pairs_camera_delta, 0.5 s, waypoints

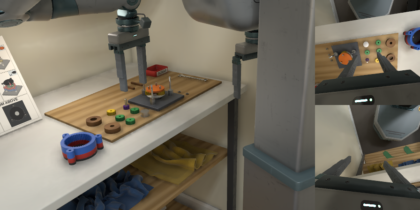R 325 -51 1230, 7 92 39, -89 23 -39, 128. L -74 -67 1133, 7 92 38, -65 33 -68, 74. Base. Camera 486, -7 -92 -39

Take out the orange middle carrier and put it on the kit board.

R: position x=+1 y=+0 z=+0 rotation rx=+0.0 ry=+0.0 rz=+0.1 | L: position x=+64 y=-41 z=+87 rotation rx=+0.5 ry=+0.0 rz=-0.1 | base forward=+0 left=+0 turn_left=+0.0
